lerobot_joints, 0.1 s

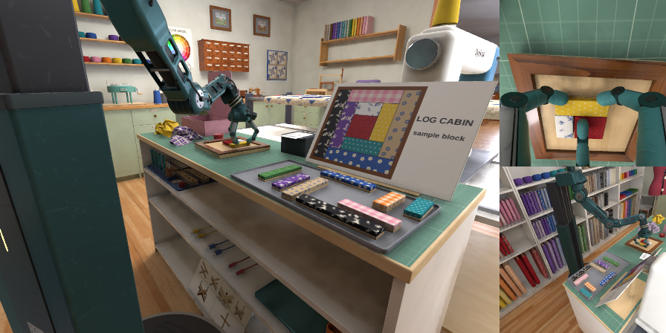R joints -7 36 70 -36 -87 -119, 602 -1 32, 0 0 -100, -52 86 0, 47, tips 0 -32 137, 27 16 136, -28 16 137. Torso joints 648. Base. Camera -315 -451 261, 87 39 -31, 41 -91 -1
{"j1.pos": -7.0, "j2.pos": 35.6, "j3.pos": 70.3, "j4.pos": -35.9, "j5.pos": -87.4, "j6.pos": -118.5, "grip.pos": 32, "thumb_x.pos": 0.0, "thumb_y.pos": -32.1, "thumb_z.pos": 136.8, "index_x.pos": 27.3, "index_y.pos": 15.7, "index_z.pos": 136.4, "middle_x.pos": -27.5, "middle_y.pos": 15.9, "middle_z.pos": 136.5, "t1.pos": 647.6, "forward.pos": 0.0, "left.pos": 0.0, "turn_left.pos": 0.0}

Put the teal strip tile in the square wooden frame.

{"j1.pos": -6.9, "j2.pos": 35.4, "j3.pos": 72.3, "j4.pos": -35.9, "j5.pos": -88.8, "j6.pos": -119.7, "grip.pos": 33, "thumb_x.pos": 0.0, "thumb_y.pos": -31.8, "thumb_z.pos": 136.4, "index_x.pos": 28.4, "index_y.pos": 16.0, "index_z.pos": 136.6, "middle_x.pos": -28.1, "middle_y.pos": 16.5, "middle_z.pos": 136.7, "t1.pos": 647.7, "forward.pos": -0.1, "left.pos": 0.0, "turn_left.pos": 0.0}
